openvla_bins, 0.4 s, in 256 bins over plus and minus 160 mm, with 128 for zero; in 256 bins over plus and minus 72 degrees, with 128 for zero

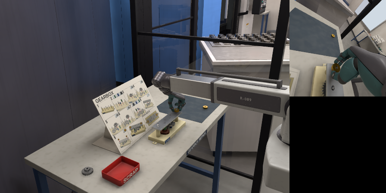R 180 71 1546, 3 92 38, 91 -18 37, 25, tips 16 27 122, 24 67 123, 6 68 123, -8 31 76, -18 31 68. Base. Camera 778, -3 -92 -39

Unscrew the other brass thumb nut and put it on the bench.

128 128 128 125 48 95 27 128 128 128 128 128 128 128 127 128 128 127 124 128 127 124 128 128 128
